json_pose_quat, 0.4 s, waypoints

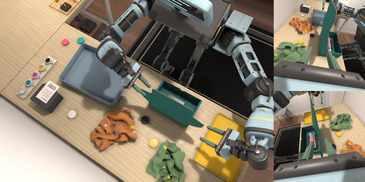R 593 40 233, 1 78 -62, 100 0 2, 36. L 619 364 201, -6 -85 -53, -100 7 0, 50. Base. Camera 889 241 1124, -28 -24 -93, -54 84 -5
{"right": {"position": [0.593, 0.040, 0.233], "rotation": [0.301, -0.633, -0.640, -0.314], "gripper": 0.036}, "left": {"position": [0.619, 0.364, 0.201], "rotation": [0.354, 0.598, -0.639, 0.331], "gripper": 0.050}, "base": [0.000, 0.000, 0.000]}

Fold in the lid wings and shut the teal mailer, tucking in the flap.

{"right": {"position": [0.592, 0.040, 0.233]}, "left": {"position": [0.642, 0.352, 0.185], "rotation": [0.356, 0.596, -0.639, 0.332]}}
